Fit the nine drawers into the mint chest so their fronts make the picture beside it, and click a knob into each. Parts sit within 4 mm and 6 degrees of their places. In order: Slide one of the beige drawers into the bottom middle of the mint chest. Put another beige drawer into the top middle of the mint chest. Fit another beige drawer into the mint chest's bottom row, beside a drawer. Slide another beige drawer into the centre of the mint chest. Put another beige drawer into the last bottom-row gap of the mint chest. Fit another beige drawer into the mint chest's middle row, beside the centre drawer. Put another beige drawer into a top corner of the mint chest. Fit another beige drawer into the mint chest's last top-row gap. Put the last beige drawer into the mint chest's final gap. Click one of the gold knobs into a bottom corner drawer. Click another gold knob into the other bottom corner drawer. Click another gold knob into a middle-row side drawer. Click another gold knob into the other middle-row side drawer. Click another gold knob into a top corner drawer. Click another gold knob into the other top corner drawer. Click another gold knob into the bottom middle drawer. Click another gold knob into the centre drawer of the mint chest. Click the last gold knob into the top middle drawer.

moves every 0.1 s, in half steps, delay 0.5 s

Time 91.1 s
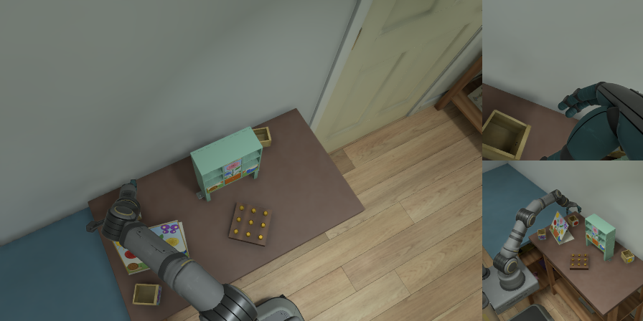C566 R427745324492600500492499600068t513499605i521580606m506579605e499683251

hold
hold
hold
hold
hold
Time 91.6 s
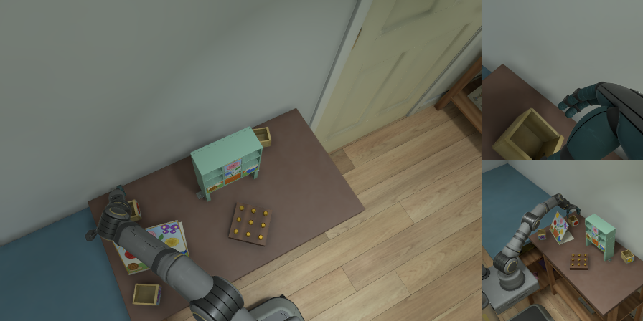C566 R420757325500600500471500596068t513499605i521580606m506579605e493695255

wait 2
R504522502
R504544502498500500500t500502500i499499500m500497500
R504558502t500505500i499496500m500495500
R502556500m500495500
R502536500t500504500i500496500m500495500
R502518500t500504500i500497500m500495500
R502504500t500504500i500496500m500495500
Rt500504500m500495500
